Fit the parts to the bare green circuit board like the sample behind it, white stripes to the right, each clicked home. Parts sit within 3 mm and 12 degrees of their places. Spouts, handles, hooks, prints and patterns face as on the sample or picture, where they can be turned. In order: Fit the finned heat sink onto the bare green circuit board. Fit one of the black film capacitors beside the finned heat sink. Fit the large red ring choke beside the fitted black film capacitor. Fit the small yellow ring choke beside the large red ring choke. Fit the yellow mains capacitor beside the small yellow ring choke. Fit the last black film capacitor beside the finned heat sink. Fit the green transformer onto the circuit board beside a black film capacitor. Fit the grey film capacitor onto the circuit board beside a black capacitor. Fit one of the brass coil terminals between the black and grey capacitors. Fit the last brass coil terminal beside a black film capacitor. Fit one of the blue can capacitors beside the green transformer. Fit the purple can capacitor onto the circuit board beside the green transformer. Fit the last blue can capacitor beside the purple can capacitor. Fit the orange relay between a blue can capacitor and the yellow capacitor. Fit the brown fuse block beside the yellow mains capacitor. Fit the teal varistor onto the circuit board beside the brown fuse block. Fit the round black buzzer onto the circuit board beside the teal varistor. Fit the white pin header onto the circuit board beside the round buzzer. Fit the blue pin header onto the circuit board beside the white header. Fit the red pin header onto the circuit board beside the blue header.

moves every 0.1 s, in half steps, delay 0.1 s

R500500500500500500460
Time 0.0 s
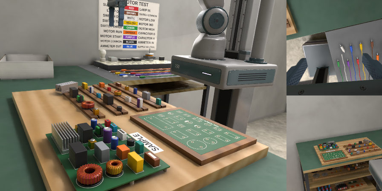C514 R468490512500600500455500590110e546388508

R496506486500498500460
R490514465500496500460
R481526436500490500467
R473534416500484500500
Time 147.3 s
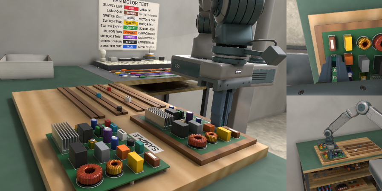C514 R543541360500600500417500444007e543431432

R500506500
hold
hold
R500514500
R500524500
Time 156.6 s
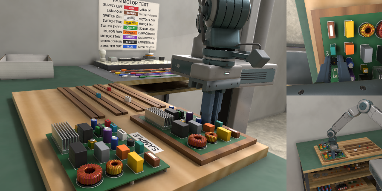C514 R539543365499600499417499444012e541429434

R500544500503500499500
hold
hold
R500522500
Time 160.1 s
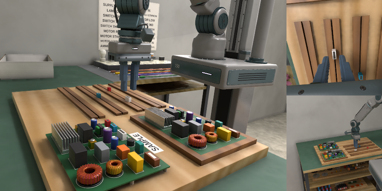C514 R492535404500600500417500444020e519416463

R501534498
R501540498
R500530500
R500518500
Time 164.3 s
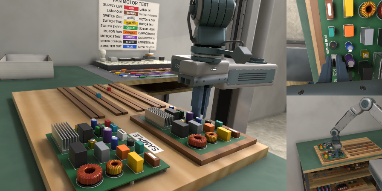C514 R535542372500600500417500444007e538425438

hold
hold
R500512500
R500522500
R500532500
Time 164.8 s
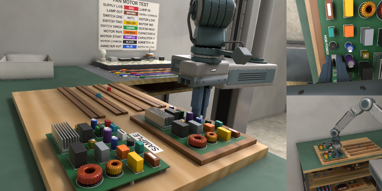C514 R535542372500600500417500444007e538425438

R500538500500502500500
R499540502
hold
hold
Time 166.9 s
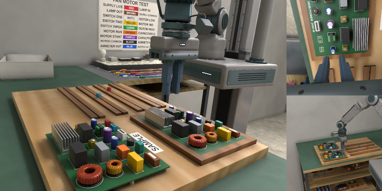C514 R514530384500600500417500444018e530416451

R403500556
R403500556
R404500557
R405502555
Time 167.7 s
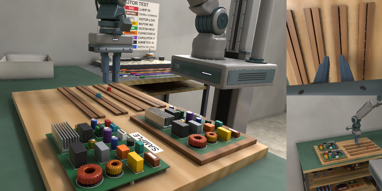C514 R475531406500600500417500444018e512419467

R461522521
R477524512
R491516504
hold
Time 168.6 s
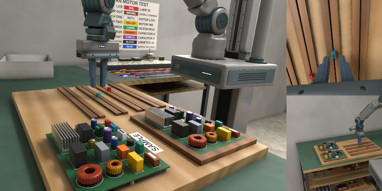C514 R469538410500600500417500444018e508424467

R501532498
hold
R500506500
hold
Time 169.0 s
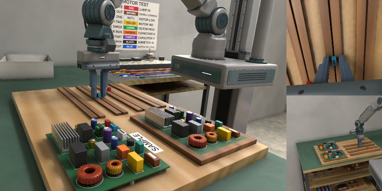C514 R469543409500600500417500444018e507427465

R502500501500500500482
hold
hold
hold
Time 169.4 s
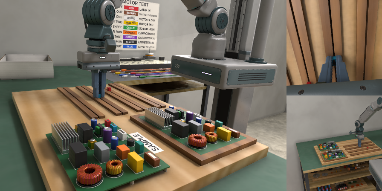C514 R470543410500600500417500444007e507426465

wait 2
R500478500
R504456497
R519442490
R540446481
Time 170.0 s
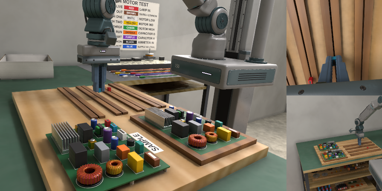C514 R471536409500600500417500444007e509422467

R565462465
R585482458
R595494452
R595498452
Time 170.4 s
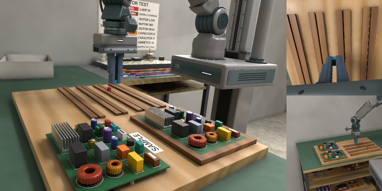C514 R487531401500600500417500444007e518417463

R595500452
R595502452
R596500451
R595500452
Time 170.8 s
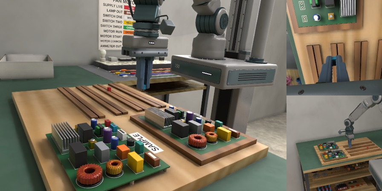C514 R507531390500600500417500444007e526415455

R589502456
R580504460
R567506466
R554510473
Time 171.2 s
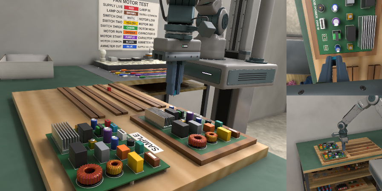C514 R524532382500600500417500444007e534416449

R536514481
R520514488
R509510496
hold
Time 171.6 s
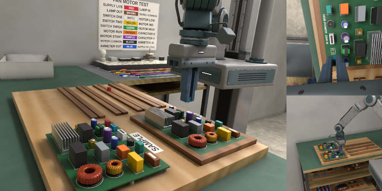C514 R529534379500600500417500444007e536417446

hold
hold
R500510500
R503522499
R504528497502502501500
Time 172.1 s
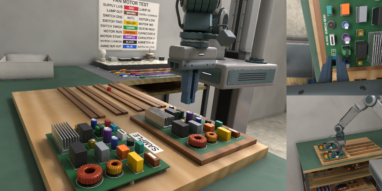C514 R529536379500600500417500444007e536418445

R504526497
R503522499
R500518500
R499514502
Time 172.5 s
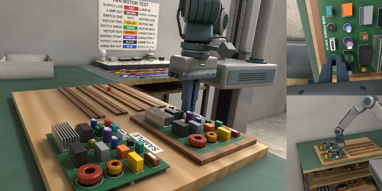C514 R530541379500600501417500445007e536421442

R499510502
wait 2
R500502500
R500504500
R500512500
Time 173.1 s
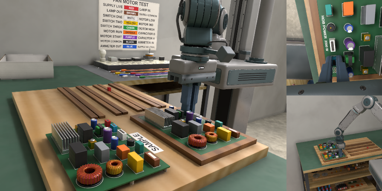C514 R530542379500600500417500445007e536422442

R500520500
R500530500
R500536500
R500538500
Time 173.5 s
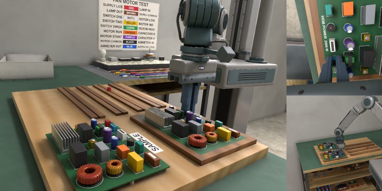C514 R530542379499600500417499445007e536422441

hold
hold
R499518502
R499504502501500498510
R499500502500500500508
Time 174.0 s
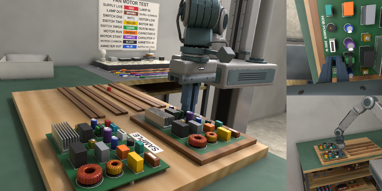C514 R530542379500600500417500445007e536422442

hold
hold
hold
hold
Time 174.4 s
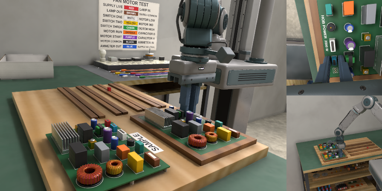C514 R530543379500600500417500444015e536422442

R502476501
R500456500
R496446503
R490454510
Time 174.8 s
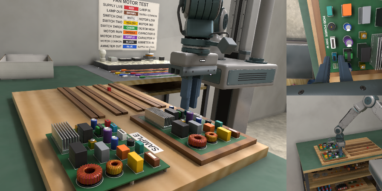C514 R530535379500600500417499444015e537418445

R471466527
R450478548
R430490564
R421498572501500498503
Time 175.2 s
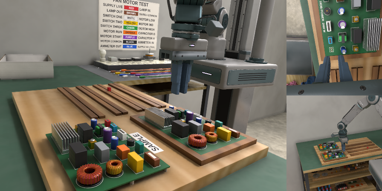C514 R521530388500600500417500444015e533413453

R417500575
R419502576
R419500576
R419500576
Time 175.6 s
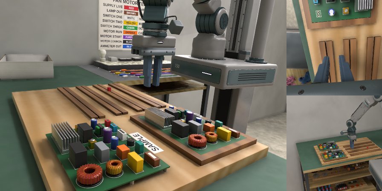C514 R503530403500600500417500444018e525410463

R419500576
R420500574
R421500572
R423504572
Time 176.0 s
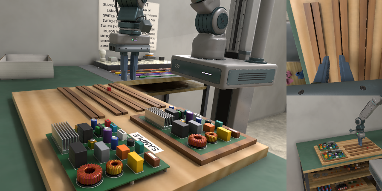C514 R487530419500600500417500444018e518409473

R434510561
R445516549
R465522531
R481522517
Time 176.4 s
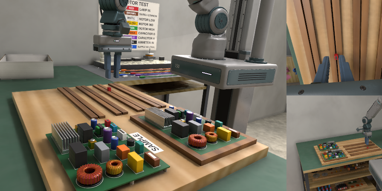C514 R475533429500600500417500445018e513412479

R494516506
hold
R500500500
hold
R500502500
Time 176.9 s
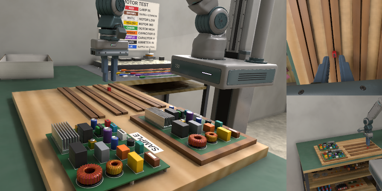C514 R474535430500600500417500444018e512413479

R500518500500498500500
R501534498
R501538498
R500532500
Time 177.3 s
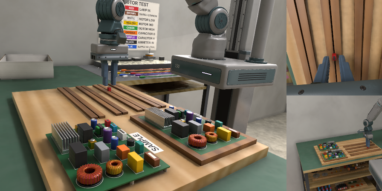C514 R474541430500600500417500444018e510416477

R499518502
hold
hold
R500498500500500500482
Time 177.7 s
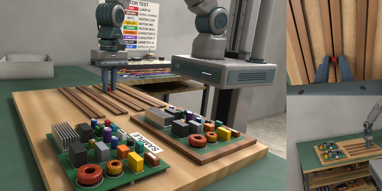C514 R474543430500600500417500444018e509417476

hold
hold
R500500500
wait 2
R501478498
R504456497
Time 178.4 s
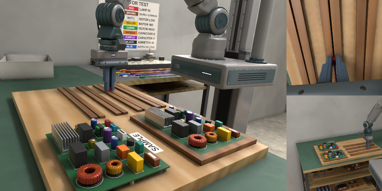C514 R474543430500600500417500444007e509416477

R517442486
R534446471
R558462450
R574482438
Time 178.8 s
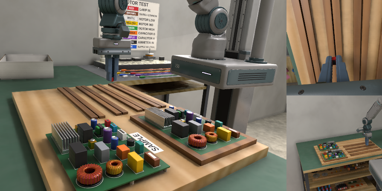C514 R479532426500600500417500444007e516410476

R581494428
R582500427
R583500429
R583500429
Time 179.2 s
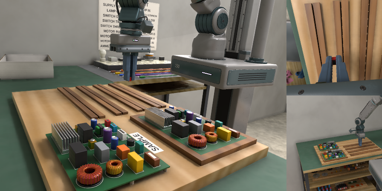C514 R496531411500600501417500444007e523409467

R581500428
R581502428
R576502433
R571502439
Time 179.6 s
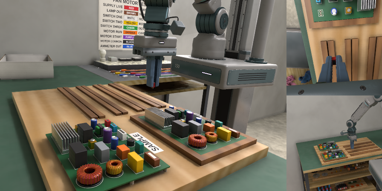C514 R513531396500600501417500444007e530411457

R558506450
R545512461
R531514474
R519514483
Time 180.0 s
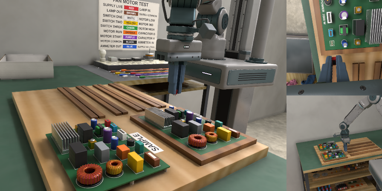C514 R524532387500600501417501444007e534414450

R508510493
hold
hold
hold
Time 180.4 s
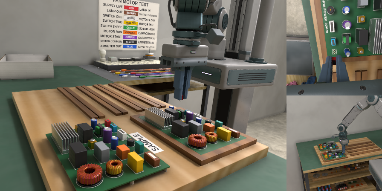C514 R526534385500600500417501444007e534415449

R501510498499500502500
R502522497
R502528497
R500526496
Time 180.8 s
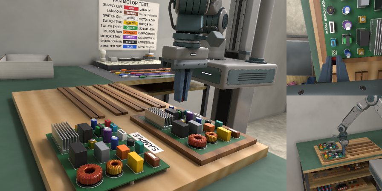C514 R526537385500600500417500444007e534417447

R501522498
R500518500
R499514502500502500500
R500510500
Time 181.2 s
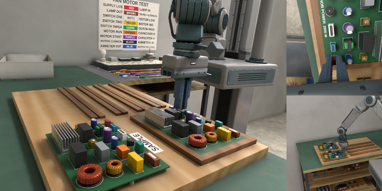C514 R526541384500600500417500444007e534419445

hold
R500502500
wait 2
R500512500
R500520500
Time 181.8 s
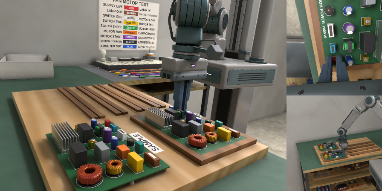C514 R526542384500600500417500445007e534420445

R500528500
R500534500
R500536500
hold
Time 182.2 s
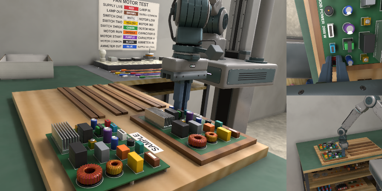C514 R526542384499600499417499445007e534420444

hold
R500518500
R500504500500500500510
R500500500500500500509
hold
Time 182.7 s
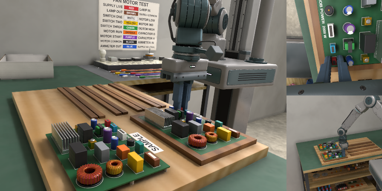C514 R526543384500600500417500445017e534420445

hold
R500498500
hold
hold
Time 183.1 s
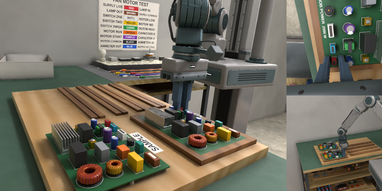C514 R526542384499600500417499445016e534419445

hold
hold
R500478500
R500450500
R498422495
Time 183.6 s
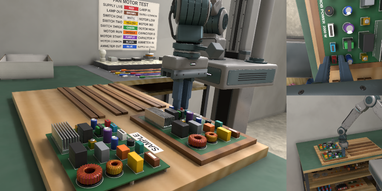C514 R526538384499600500417499445016e535417447

R493406487
R487404470
R483410456500500500540
R482426451501500498540
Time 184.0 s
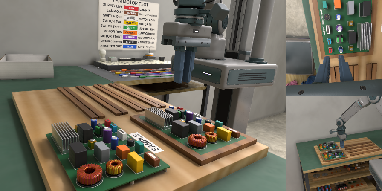C514 R524518379499600499417499444028e537411452

R484440455500500500540
R487458465500500500540
R491472475500500500540
R493486487500500500513
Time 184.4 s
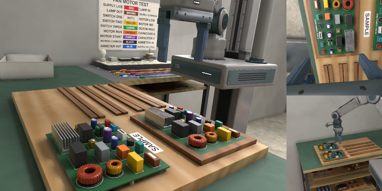C514 R521509371500600500417500445108e536413450

hold
hold
hold
R500500500
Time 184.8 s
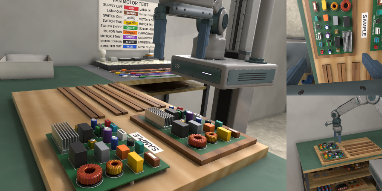C514 R521508371500600500417499445109e536413450

hold
hold
hold
hold
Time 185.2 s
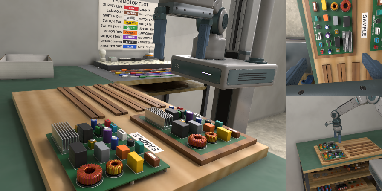C514 R521508371500600500417499445109e536413450

hold
hold
hold
hold
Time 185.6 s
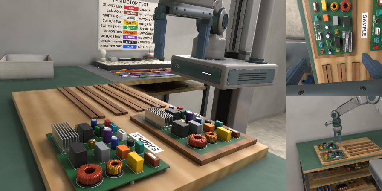C514 R521508371500600500417499445109e536413450

done
